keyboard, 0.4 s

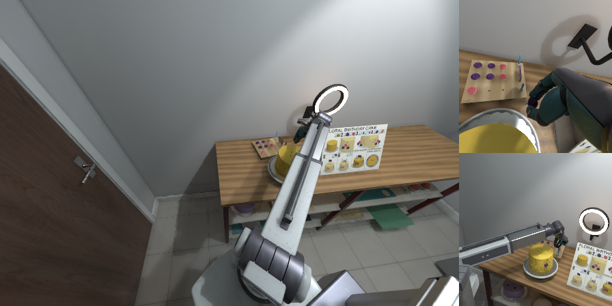R 423 634 743, -29 95 -11, 30 20 93, 19, tips 14 29 121, 23 62 122, 6 65 123, -8 28 64, -17 31 57. Base. Camera 1655, 0 71 71, 100 0 0

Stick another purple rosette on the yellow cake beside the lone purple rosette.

> d63 r1 s68 k3 e10 j22 x15
